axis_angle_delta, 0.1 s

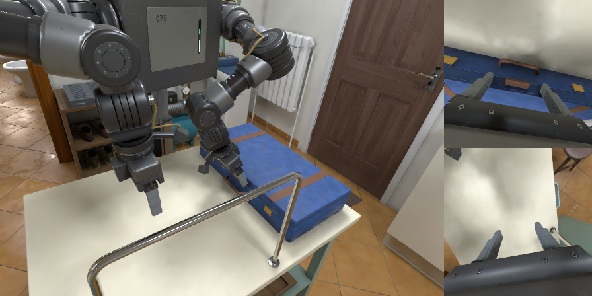R 428 -319 242, 2 11 -99, 98 -21 0, 68. L 373 31 86, 10 45 -89, -98 21 0, 100. Base. Camera 787 -514 624, -55 63 -54, 72 69 7

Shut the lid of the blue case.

right position: 0.0 0.0 0.0
left position: -0.2 -1.1 2.6; rotation: -0.97 0.23 0.00 2.5
base: 0.0 0.0 0.0
